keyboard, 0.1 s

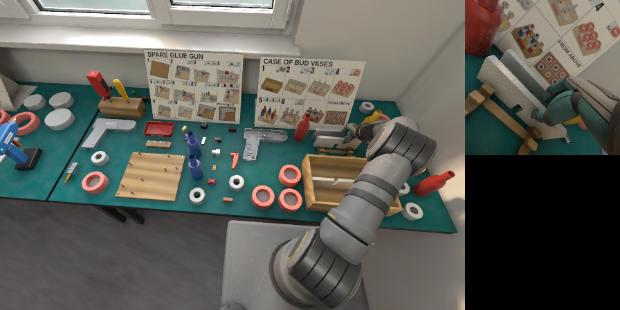R 471 710 532, 0 100 0, 8 0 100, 7, tips 13 29 104, 17 49 105, 3 49 106. Base. Head 4 57. Camera 771, 0 84 54, 100 0 0

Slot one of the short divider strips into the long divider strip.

> r17 q1 x7
